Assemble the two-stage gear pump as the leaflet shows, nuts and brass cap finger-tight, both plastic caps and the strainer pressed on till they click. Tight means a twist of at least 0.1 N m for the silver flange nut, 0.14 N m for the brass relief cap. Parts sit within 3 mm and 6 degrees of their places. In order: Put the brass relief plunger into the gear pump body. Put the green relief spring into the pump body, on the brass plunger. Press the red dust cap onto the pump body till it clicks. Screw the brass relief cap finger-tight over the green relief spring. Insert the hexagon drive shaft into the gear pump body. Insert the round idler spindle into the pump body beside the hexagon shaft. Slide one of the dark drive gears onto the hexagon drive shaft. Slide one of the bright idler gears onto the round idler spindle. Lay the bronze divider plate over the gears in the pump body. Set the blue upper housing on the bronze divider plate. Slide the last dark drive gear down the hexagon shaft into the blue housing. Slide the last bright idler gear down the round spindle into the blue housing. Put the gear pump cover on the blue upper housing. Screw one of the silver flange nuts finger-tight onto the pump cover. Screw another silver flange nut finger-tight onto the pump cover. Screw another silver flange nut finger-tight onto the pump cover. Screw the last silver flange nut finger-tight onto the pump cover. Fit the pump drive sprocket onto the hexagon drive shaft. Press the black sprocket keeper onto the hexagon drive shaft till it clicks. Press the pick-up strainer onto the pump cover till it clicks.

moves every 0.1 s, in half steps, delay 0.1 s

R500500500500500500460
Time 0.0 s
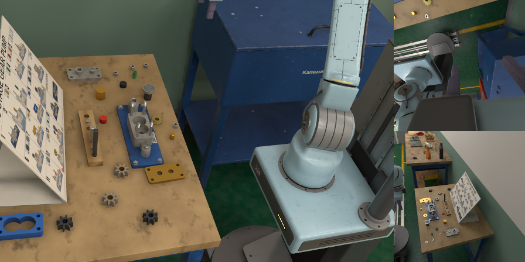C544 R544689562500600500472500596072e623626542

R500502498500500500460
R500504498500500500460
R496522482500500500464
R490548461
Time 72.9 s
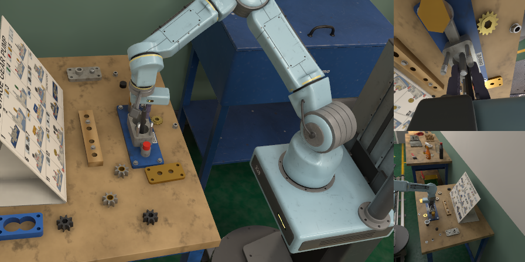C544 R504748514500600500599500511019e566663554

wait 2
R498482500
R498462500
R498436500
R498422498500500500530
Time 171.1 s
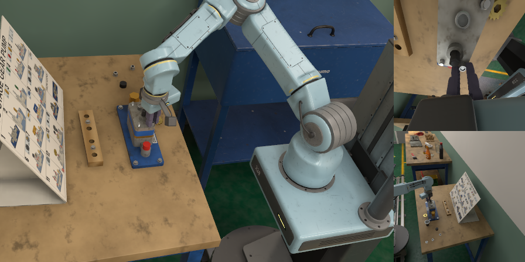C544 R513741500500600500579500561012e565673560

R497504506498606500500e501514508
R499504506498604500500
R499504506500602500500
R501504506500596498500e501514510
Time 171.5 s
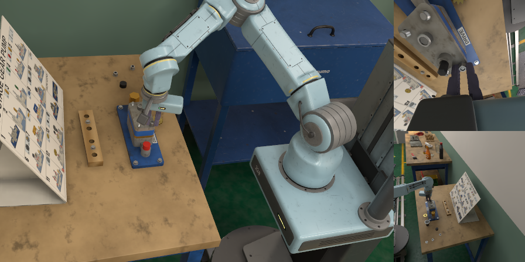C544 R512741501500600500599500489012e566675561

R502504504498578500500
R502504504498556500500
R502504502500534500500
hold
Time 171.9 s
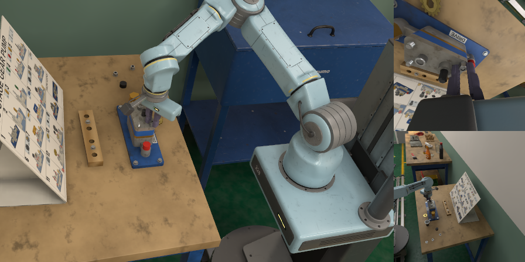C544 R512741502500600499583500444013e566677562

hold
R502502500500504498510
R502502500500504498505
hold
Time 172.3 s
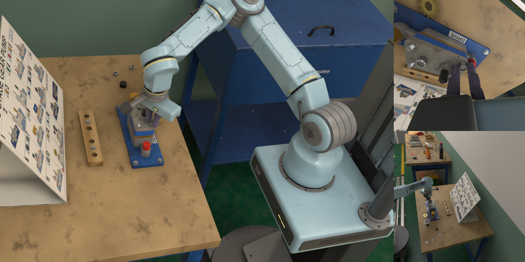C544 R512742502500600500581500442017e566677562

R502502500
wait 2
R502498500
R502484500
R500466502
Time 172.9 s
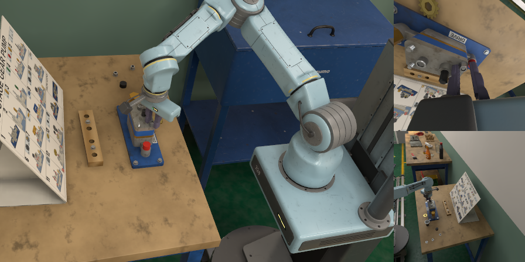C544 R512742502500600500581500441018e566677562

R500452500
R498450504500498500505
R490468517500486500500e512486501
R483488535500472500500
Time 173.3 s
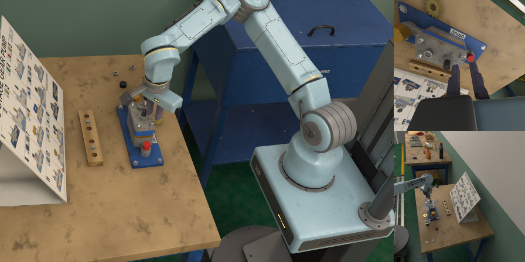C544 R512734502500600500581500441018e568671561

R473498556500454500500
R467500571500440500500
R465502579500434500500
R462500581500432500500
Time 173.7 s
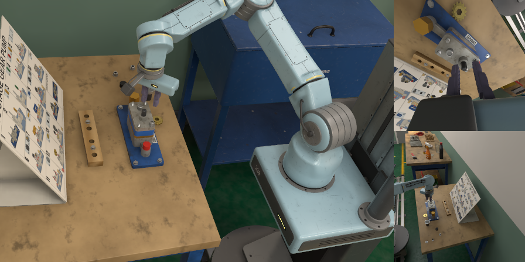C544 R507731513501600499595499470023e571670563

R462500581502432502500e505506509
R462500581502432502500e501508506
R463502579502434500500e498508502
R465502577502434500500e492508499
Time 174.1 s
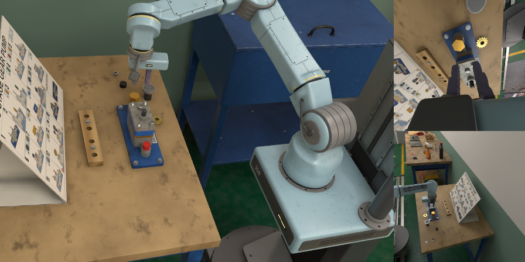C544 R499731531500600499598500520023e573671565

R463508577500432500500e488514499
R463516579500432500500e484520499
R462526581502432500500e480528498
R462546583502432500500
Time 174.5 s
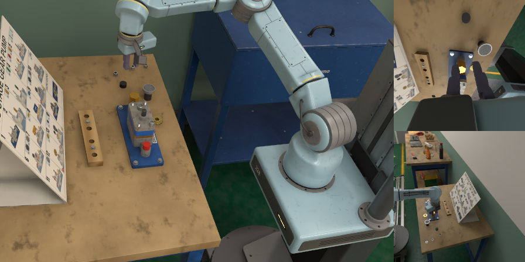C544 R491733548501600499576499565023e570674565

R460574583500428500500e466552497
R463588575500436502500e466554495
R473586558502452502500
R482570539502468502500
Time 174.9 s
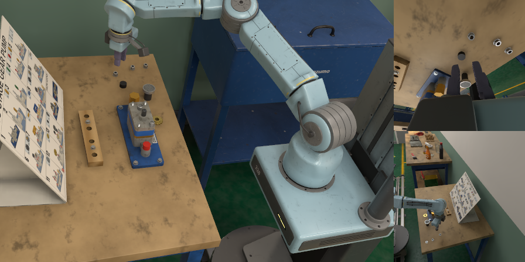C544 R484746566501600500535500594023e564684564

R488550521500480500500
R493530511502488500500
R496514504
hold
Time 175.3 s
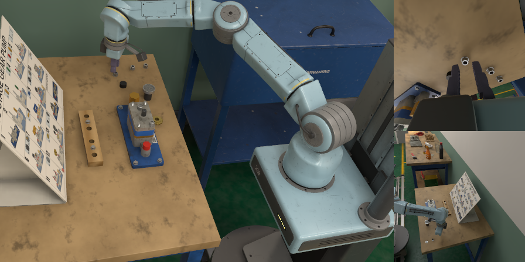C544 R481758572501600500518499598023e560692564

R500502500
hold
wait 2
R500504500498498500500
R500508500
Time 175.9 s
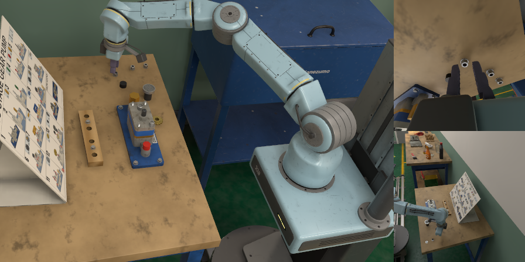C544 R481758572501600501518499598023e560693564

R500516500500498502500
R500520500
R502516504
R501510506
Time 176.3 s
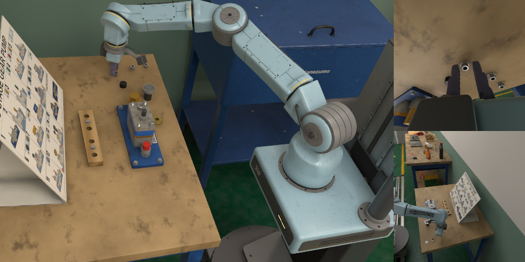C544 R481761572500600500516500599023e561695565

R502506504
hold
R500500500
R500500500500500500477
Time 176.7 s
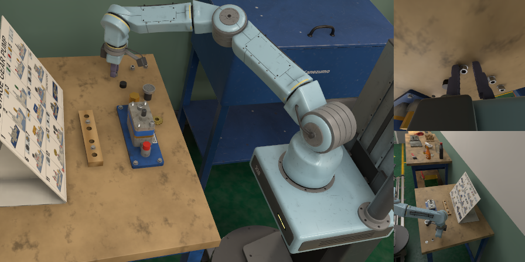C544 R481763573500600500516500599023e561696565

R500500500
hold
hold
hold
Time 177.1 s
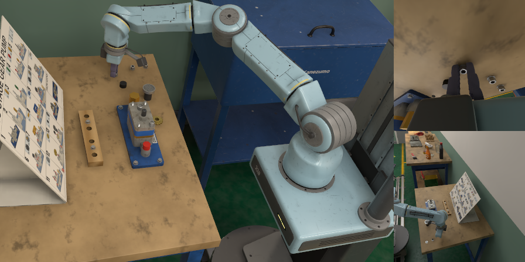C544 R481763573500600500516500599012e561696565

hold
hold
hold
R500482500
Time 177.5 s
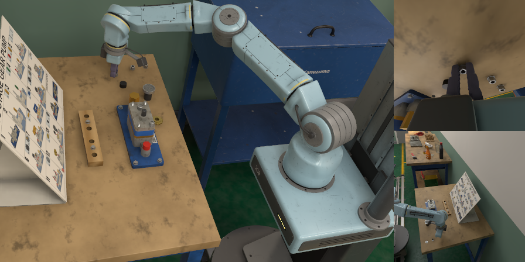C544 R481763573500600500516500599012e561696565

R500460498
R505432484500494500500
R511414463500486498500
R522408434500476498500
